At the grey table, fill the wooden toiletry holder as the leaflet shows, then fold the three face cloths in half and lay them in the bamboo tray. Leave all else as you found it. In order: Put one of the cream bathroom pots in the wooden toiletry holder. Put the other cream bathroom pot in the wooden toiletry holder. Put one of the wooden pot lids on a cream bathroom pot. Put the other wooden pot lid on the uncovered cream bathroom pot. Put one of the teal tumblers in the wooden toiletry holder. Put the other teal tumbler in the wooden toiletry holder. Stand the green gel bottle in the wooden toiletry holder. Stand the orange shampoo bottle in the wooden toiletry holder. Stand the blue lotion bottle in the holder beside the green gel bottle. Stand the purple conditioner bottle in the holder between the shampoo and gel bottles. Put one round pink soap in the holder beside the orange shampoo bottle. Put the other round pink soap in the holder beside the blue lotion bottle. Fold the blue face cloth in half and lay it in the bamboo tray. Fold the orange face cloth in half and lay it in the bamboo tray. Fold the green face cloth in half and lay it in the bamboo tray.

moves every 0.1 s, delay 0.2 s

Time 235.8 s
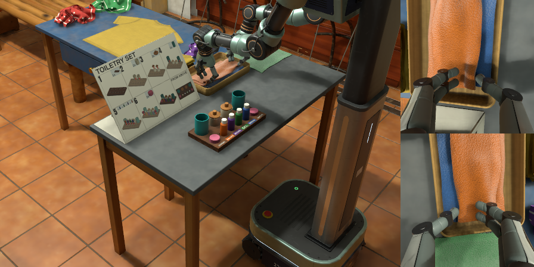C537 R547766746472596490427486567030t500476646i512523646m488523647e625690704 L513766708508596528573514433030t500524646i512477647m488477647e562691634

R496475505499500500500 L494475504501500499500
R492473507 L491473507500500499500
R490473509499500500500 L489472509
R488473511 L489473510
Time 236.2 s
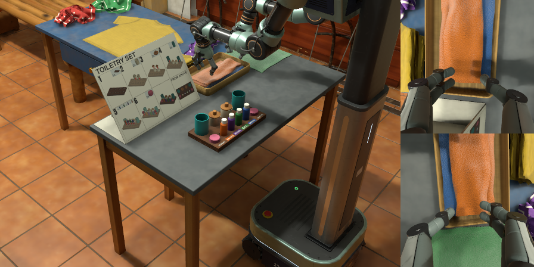C537 R544754748472595488427487567051t500466646i512533646m488533647e624690706 L510754711509595529574513434051t500535646i512467647m488467647e560690636

R488472512 L487472511500500499500
R488471512 L487472512
R487472511499500499500 L487472512499500500500
R487472511 L487472512499500500500
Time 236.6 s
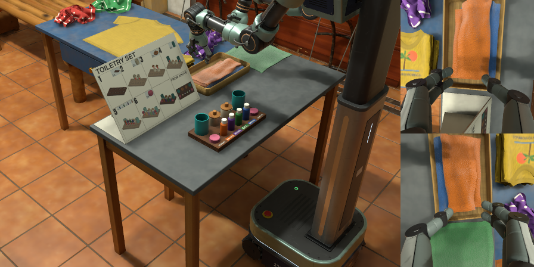C537 R540744753472595488427487567052t500465646i512534646m488534647e619686711 L505744715510595529574512434052t500535646i512466647m488466647e554686640

R487473512500500498500 L487473512498500499500
R487473512500500497500 L487473512497500499500
R487475511500500497500 L488474511497500500500
R488476510500500497500 L489476511497500500500
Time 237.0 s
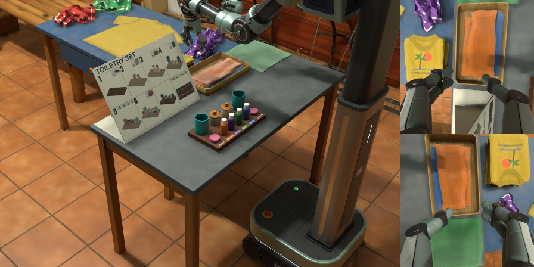C537 R533732758475596487426490567052t500465646i512534646m488534647e611678717 L499732721511596526574510433052t500535646i512466647m488466647e547679647

R490478509500500497500 L489478510497500499500
R491480509500500497500 L490480509497500499500
R491482508500501498500 L492482507498500500500
R493484507500501498500 L494484506498500500500
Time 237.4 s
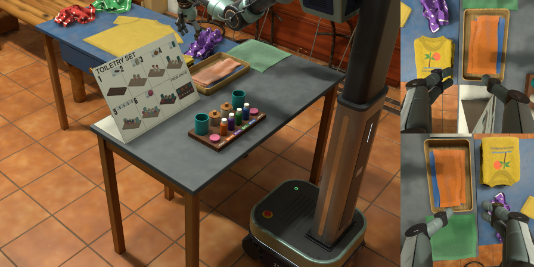C537 R528723763480597487426494567052t500465646i512534646m488534647e605669723 L494723725512597521574506433052t500535646i512466647m488466647e540669653

R495487505500500498500 L495487505
L497491503499500500500
R500497499
hold
